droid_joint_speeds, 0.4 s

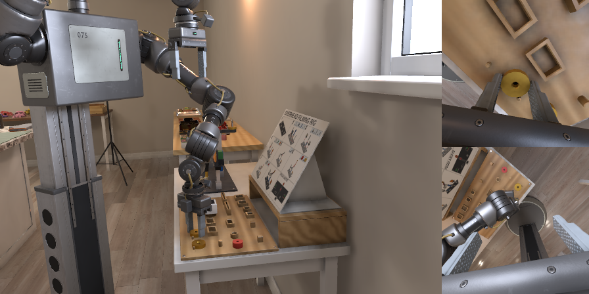R joints 143 -11 -131 99 -30 44 -155, 456 28 508, 0 0 -100, 0 -100 0, 110. L joints 57 7 -105 76 -63 -27 56, 413 67 16, 0 0 -100, 98 -18 0, 42. Torso joints 901. Base. Camera 1091 -810 512, -53 82 -20, 84 54 -4

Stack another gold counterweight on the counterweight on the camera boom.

[0.00, 0.00, 0.00, 0.00, 0.00, 0.00, 0.00, 0.00, 0.04, 0.03, 0.04, 0.12, -0.09, -0.01, 0.09, 0.71, 0.000, 0.000, 0.000, 0.000]
